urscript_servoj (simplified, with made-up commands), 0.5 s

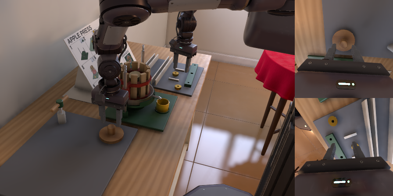R joints 82 60 -122 102 -52 -12 52, 391 -306 84, 0 0 -100, 98 -21 0, 50. L joints 85 29 -126 83 -52 0 62, 484 180 77, 0 0 -100, 99 11 0, 46. Torso joints 825. Base. Camera 99 827 663, 31 -78 -55, -92 -40 5
right: servoj([1.4337, 1.0402, -2.1311, 1.7870, -0.9107, -0.2018, 0.9132])
right: rq_move(139)
left: servoj([1.4796, 0.5039, -2.1904, 1.4485, -0.9002, -0.0033, 1.0784])
left: rq_move(148)
set_torso([0.825])
set_base([0.000, 0.000, 0.0000])

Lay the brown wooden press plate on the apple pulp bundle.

right: servoj([1.4365, 1.0425, -2.1305, 1.7902, -0.9137, -0.2015, 0.9139])
left: servoj([1.3928, 0.4914, -2.1501, 1.3751, -0.8892, -0.0336, 1.0282])
set_torso([0.824])
set_base([0.000, 0.000, 0.0002])
